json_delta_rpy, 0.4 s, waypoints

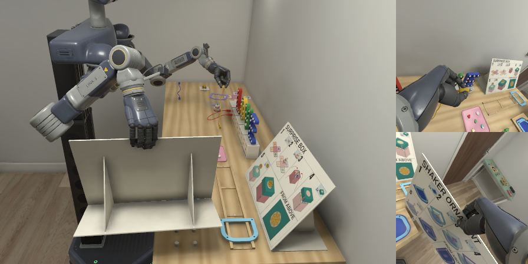R 266 -568 1221, -5 9 -99, 46 -88 -11, 0, tips 18 47 122, 20 59 125, 4 53 125, -11 48 119, -28 54 110. L 579 90 1158, 0 -80 -60, -100 -1 1, 0, tips 16 -38 123, 17 -58 125, 7 -45 63, -10 -43 55, -22 -42 50. Base. Camera 346 -1327 1667, 7 88 -47, 100 -6 4

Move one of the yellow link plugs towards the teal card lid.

{"right": {"position": {"x": 0.0, "y": -0.1, "z": 0.8}, "rotation": {"roll": 0.1, "pitch": 0.0, "yaw": 0.0}, "thumb": {"thumb_x": -7.0, "thumb_y": 29.3, "thumb_z": -18.3}, "index": {"index_x": -0.8, "index_y": -27.9, "index_z": -13.9}, "middle": {"middle_x": 0.6, "middle_y": -9.9, "middle_z": -5.1}, "ring": {"ring_x": 0.8, "ring_y": -4.0, "ring_z": -1.7}, "little": {"little_x": 0.5, "little_y": -0.5, "little_z": 0.0}}, "left": {"position": {"x": -26.1, "y": 65.4, "z": 33.8}, "rotation": {"roll": -4.3, "pitch": -0.2, "yaw": -19.5}, "thumb": {"thumb_x": 3.0, "thumb_y": -24.9, "thumb_z": -11.0}, "index": {"index_x": 4.1, "index_y": 26.0, "index_z": -13.0}, "middle": {"middle_x": -0.1, "middle_y": 0.3, "middle_z": -0.1}, "ring": {"ring_x": -0.1, "ring_y": -0.2, "ring_z": -0.2}, "little": {"little_x": 0.4, "little_y": 0.0, "little_z": 0.0}}}
